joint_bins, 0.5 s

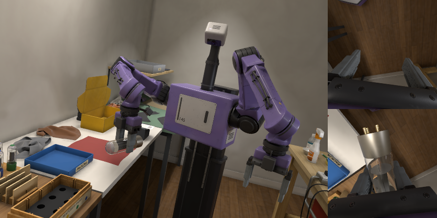R joints 117 18 66 81 89 97 -151, 540 -51 193, 0 0 -100, 6 100 0, 46. L joints 153 -10 -37 110 47 -66 -30, 429 421 200, 0 0 -100, 0 100 0, 94. Torso joints 710. Base. Camera 1221 535 554, -82 -53 -22, -57 81 17

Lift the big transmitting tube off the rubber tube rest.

128 128 128 129 128 128 128 114 128 128 128 128 128 128 128 255 128 136 127 73
